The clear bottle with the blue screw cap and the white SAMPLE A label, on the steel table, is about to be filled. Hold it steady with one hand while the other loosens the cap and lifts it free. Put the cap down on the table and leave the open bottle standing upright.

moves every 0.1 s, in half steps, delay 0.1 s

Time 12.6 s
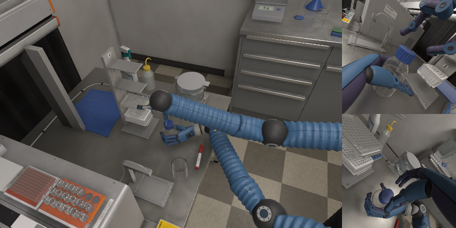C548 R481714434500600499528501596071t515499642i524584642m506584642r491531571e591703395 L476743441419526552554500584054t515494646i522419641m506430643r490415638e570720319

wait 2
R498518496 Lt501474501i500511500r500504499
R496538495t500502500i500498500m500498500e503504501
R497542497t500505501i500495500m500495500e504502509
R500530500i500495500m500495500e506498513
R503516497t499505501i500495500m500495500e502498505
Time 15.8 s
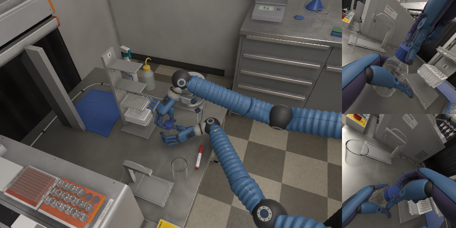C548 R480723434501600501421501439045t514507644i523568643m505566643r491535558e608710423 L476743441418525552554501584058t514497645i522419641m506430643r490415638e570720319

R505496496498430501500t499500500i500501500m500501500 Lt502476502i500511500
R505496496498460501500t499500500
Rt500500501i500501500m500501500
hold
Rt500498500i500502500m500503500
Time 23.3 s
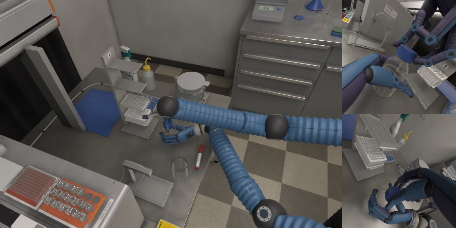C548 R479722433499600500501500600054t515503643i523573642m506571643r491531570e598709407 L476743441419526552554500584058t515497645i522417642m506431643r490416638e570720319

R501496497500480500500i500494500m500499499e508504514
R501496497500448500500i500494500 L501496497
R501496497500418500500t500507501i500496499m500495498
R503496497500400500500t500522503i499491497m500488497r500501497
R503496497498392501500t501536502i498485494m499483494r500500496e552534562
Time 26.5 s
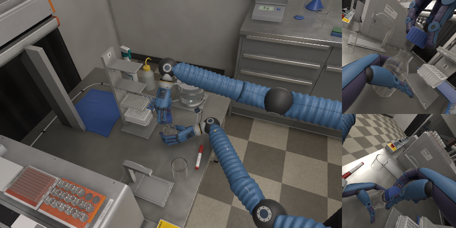C548 R479711433500600500462500407044t515508645i525567642m506567643r490536558e599682420 L476743441419526552554500584058t515497645i522417642m506430643r490415638e570721319

hold
R519490533500512500500 Lt500480502i500510500m500515496
R536484569500526500500 Lt500493501i500504500m500506499r500501500
R551484589500532500500 Lt500501501i500499500m500501500r500499500
R557484584500534500500 L502496499t500502502m500500499
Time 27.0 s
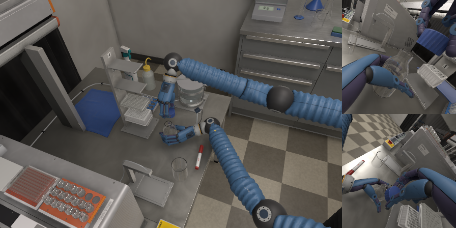C548 R484709443500600500451500413044t515508645i524567642m506567643r490536558e603685426 L476743441419526552554500584060t515499645i523417642m506430644r490415638e570721319

R567488580500534500500e568544573 Lt500499501i500499500m500500499r500499500
R575492574500534500500 L500494496t500497498i500499500m500499500r500498500
R582498566500534500500 L499494494t500504497i500497500m500497500r500497500
R588504555500534500500 Lt500511496i500492500m500492499r500493500
R592516544498534501500 L503494497t500518496i500489500m499486498r500491499
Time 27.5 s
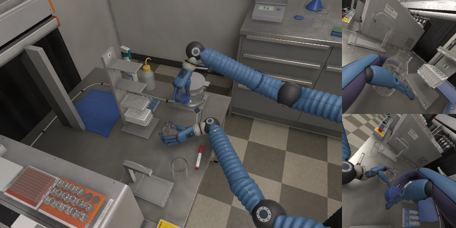C548 R504708464500600500426500432044t515508645i524567642m506567643r490536558e623700446 L475743441419526552554500584069t514503643i522412642m506426643r490412638e569721318

R595528536498534501500t501534500i496481494m500479491 Lt501518497i500486500m499480499r500489499
R593540526499534498500 L500496496t501517497i500489500m500480500r500490499
R588552515499534498500 Lt500510498i500492500m501482500r500490500
R576566508499534498500 Lt500505498m501488500r500493500
R565578504500534500500 L500496496
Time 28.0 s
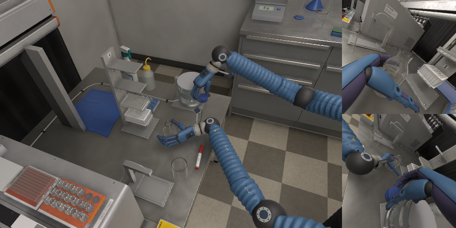C548 R528720471500600500409500460044t514507644i523567643m506567643r490536558e652719458 L476743441419526552554500584114t515526639i523395642m506398642r489395637e569721318

R552588499500530500500
R539592498499526498500 L500496496
R523584496499516498500 L500496496
R512570497 Lt500499501
R505550496 L500496496
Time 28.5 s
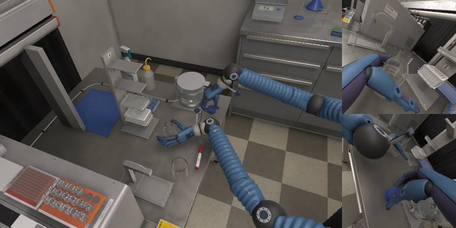C548 R539743471500600500402500481044t514507644i523567643m506567643r490536558e672734459 L475743441419526552554500584116t515527638i523394642m506394642r489393637e569721318

R503534497t502526502i498486496m500484494 Lt500498501
R501522497t501509501i499495499m500494498 Lt500497501
R501516497t500499500i500501500m499500500
R501506497m500501500
Ri500501500
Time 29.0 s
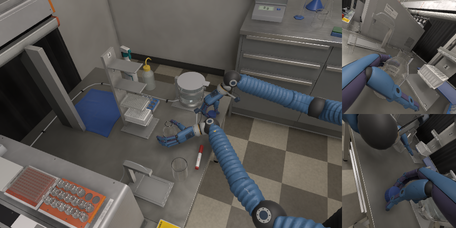C548 R539752471500600500402500481049t514505644i523568643m506568643r490536558e675738458 L475743441419526552554500584114t515523640i523394642m506394642r489393637e569721317

Rt500501500m501501500
Rt500499500i500503500m500503500
Rt500494499i500509499m500509499r500498504
Rt501489498i500515499m500515499r501496507
Rt501488497r501496508
Rt501494499r501499507
R499494498t500501500m500501500r500499505
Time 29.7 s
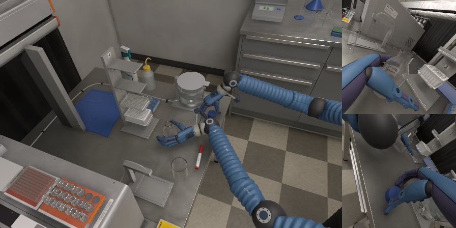C548 R539752471500600500402500481074t515494642i523582642m507583642r491532564e675738458 L475743440419526552554500584114t515523640i523394642m506394642r489393637e569721317

R498492501r500500504
Rt500504500
Rt500503500
R501496497t500503500
Rt500502500
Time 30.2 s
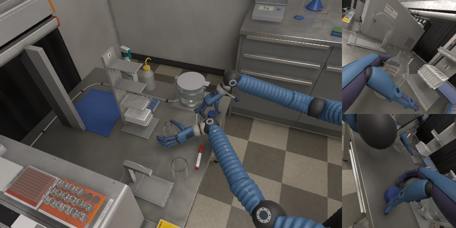C548 R539752472500600500402500481073t515497642i523584642m507584642r491532570e674738458 L475743441419526552554500584114t515523640i523394642m506394642r489393637e569721317

L509492491e501494502
L522488481e486496482
R501488497t500496499i501503500m500503500 L536480468e474504461
R501478497t500493499i501506500m500506500 L552476459e464504450
R503462497 L563472454e463502447
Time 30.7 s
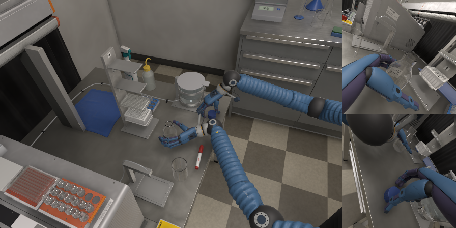C548 R539751472500600500402500481071t515499643i523585642m507585642r491532570e674737458 L479741437419526552554500584114t515523640i523394642m506394642r489393637e565722311

R505450496t500496499 L570464451e469506446
R510438493502500505500 L572462450500504500500e483530442
R515422489508500512500 L568458452500512500500e500562436
R525414482513500518500 L563454454500520500500e501566429
R535412475517500523500 L556448455501528502500
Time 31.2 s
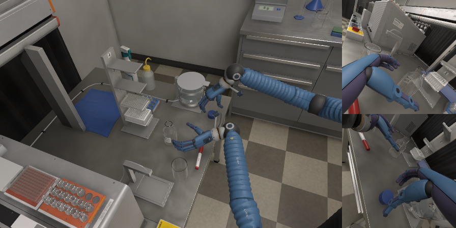C548 R540738471496600502402497481082t515493641i524590642m507590642r491532570e675734460 L497733425421526556558500582114t515523640i523394642m506394642r489393637e557728294

R545420469518500525500 L553442461501532502500
R555430462519500527500 L549440467501532502500
R562442457517500528500 L536452477500524500500e480492452
R564454456516500526500 L517474488500512500500
R550470464513498518500
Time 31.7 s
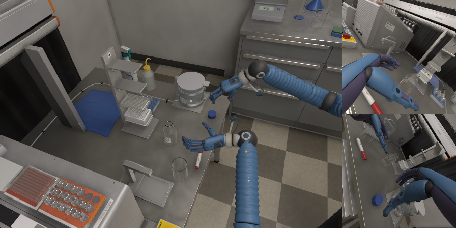C548 R551718463473594519405477479082t515493641i524590642m507590642r491532570e692734464 L511720417438526574576500564114t515523640i523394642m506394642r489393637e551732275

R524488480
hold
hold
R501496497 L501494497
hold
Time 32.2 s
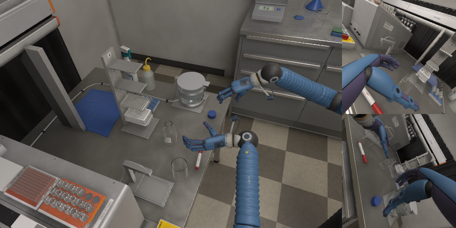C548 R557714459465591524407471476082t515493641i524590642m507590642r491532570e700735464 L511719417439526575577500563114t515523640i523394642m506394642r489393637e550732274

hold
R502498499 L502496499
hold
hold
hold
